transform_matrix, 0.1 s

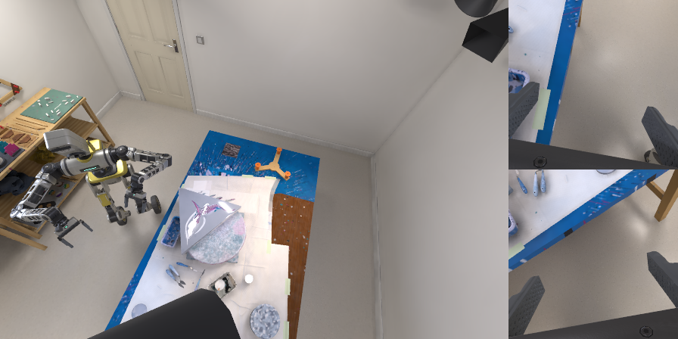R 569 -84 1077, 56 33 -76, 50 -87 0, 110. L 488 224 1077, 50 -41 -76, -64 -77 0, 110. Base. Camera 1301 602 2489, -48 27 -83, 39 92 7
right matrix: 0.663 0.499 0.558 0.569 0.378 -0.867 0.326 -0.084 0.646 -0.005 -0.763 1.077; gripper: 0.110
left matrix: 0.590 -0.635 0.498 0.488 -0.486 -0.772 -0.409 0.224 0.645 -0.001 -0.764 1.077; gripper: 0.110
base: 0.000 0.000 0.000

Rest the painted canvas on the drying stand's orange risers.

right matrix: 0.664 0.499 0.557 0.570 0.378 -0.867 0.325 -0.084 0.645 -0.005 -0.764 1.077
left matrix: 0.590 -0.635 0.498 0.488 -0.486 -0.772 -0.410 0.224 0.645 0.000 -0.764 1.077
base: 0.010 0.000 0.031
